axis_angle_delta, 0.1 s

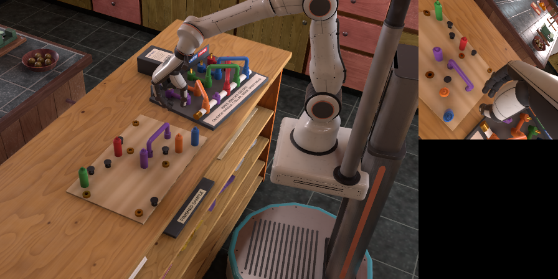R 565 31 134, -29 -3 -96, 96 4 -29, 28, tips 21 42 177, 33 91 178, 9 91 178, -14 57 93, -30 56 85. Base. Camera 160 1437 1234, 15 -74 -65, -97 -23 5

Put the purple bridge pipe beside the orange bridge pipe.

position: 1.3 3.9 0.5; rotation: 0.04 -0.60 -0.80 8.0; gripper: 2.7; thumb: 0.0 0.0 0.0; index: 0.0 0.0 0.0; middle: 0.0 0.1 0.0; ring: 0.0 0.0 -0.1; little: 0.0 0.0 0.0
base: 0.0 0.0 0.0
